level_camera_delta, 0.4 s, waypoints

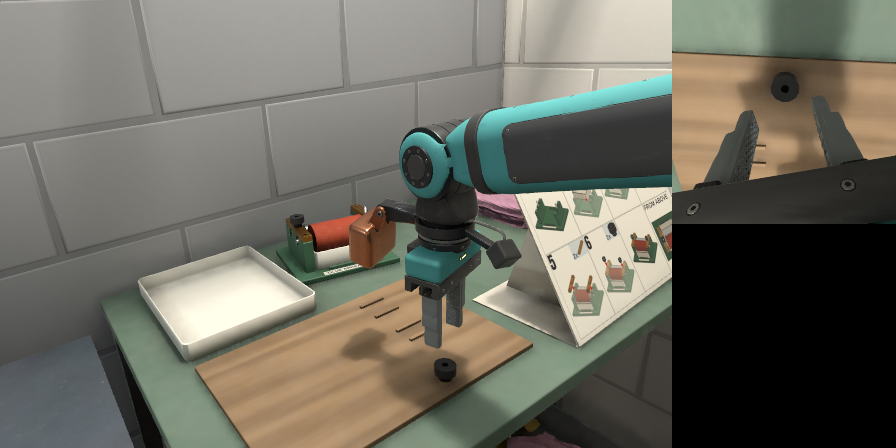R 113 367 550, 0 100 1, -64 0 -77, 46. Base. Camera 1256, -3 36 93, 100 8 0

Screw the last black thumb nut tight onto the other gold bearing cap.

R501559497499496499500 B500500500
